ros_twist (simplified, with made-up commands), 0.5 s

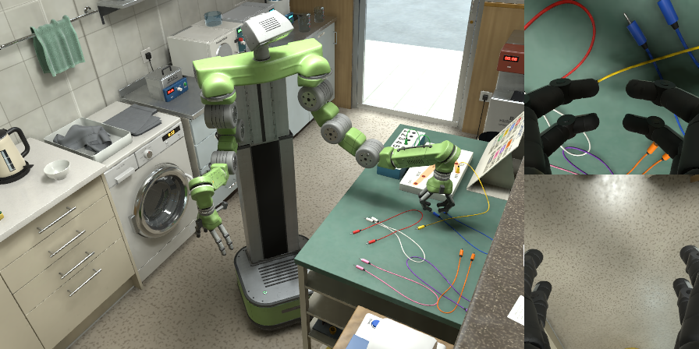R 398 -342 912, -2 3 -100, 87 48 0, 126, tips 18 -74 147, 18 74 147, -18 74 147, -18 -74 147. L 510 517 876, 4 -11 -99, 42 90 -8, 22, tips 19 19 130, 18 -19 131, -18 -19 131, -18 19 131. Base. Camera 1724 -426 2111, -80 18 -57, 28 96 -9

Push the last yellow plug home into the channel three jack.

right_twist: {linear: {x: 0.000, y: -0.001, z: 0.000}, angular: {x: 0.00, y: 0.00, z: 0.00}}
right_gripper: {position: 0.126}
right_thumb: {thumb_x: 0.000, thumb_y: 0.000, thumb_z: 0.000}
right_index: {index_x: 0.000, index_y: 0.000, index_z: 0.000}
right_middle: {middle_x: 0.000, middle_y: 0.000, middle_z: 0.000}
right_ring: {ring_x: 0.000, ring_y: 0.000, ring_z: 0.000}
left_twist: {linear: {x: 0.012, y: -0.037, z: -0.014}, angular: {x: 0.02, y: -0.06, z: -0.73}}
left_gripper: {position: 0.022}
left_thumb: {thumb_x: 0.000, thumb_y: 0.000, thumb_z: 0.000}
left_index: {index_x: 0.000, index_y: 0.000, index_z: 0.000}
left_middle: {middle_x: 0.000, middle_y: 0.000, middle_z: 0.000}
left_ring: {ring_x: 0.000, ring_y: 0.000, ring_z: 0.000}
cmd_vel: {linear: {x: 0.000, y: 0.000}, angular: {z: 0.000}}
